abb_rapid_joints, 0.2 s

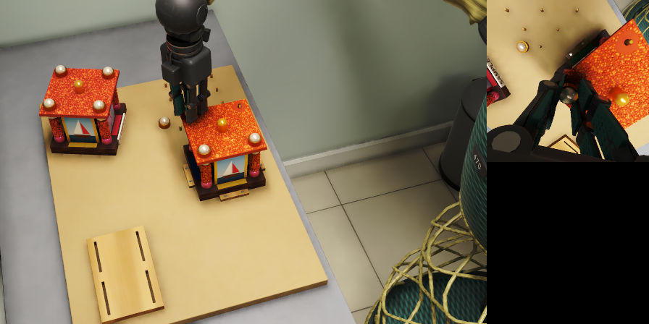R joints 118 50 63 111 -74 -80 -168, 692 -228 169, -1 0 -100, -68 73 1, 21. Torso joints 595. Camera 691 693 1077, -7 -64 -76, -99 11 0
MoveAbsJ [118.4,49.8,62.9,110.9,-74.4,-79.7,-167.8], vmax, fine, tool0;
g_MoveTo 20.8;
Set_torso [594.6];

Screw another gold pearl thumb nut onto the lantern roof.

MoveAbsJ [118.0,49.8,62.5,111.1,-74.9,-79.0,-167.7], vmax, fine, tool0;
g_MoveTo 14.9;
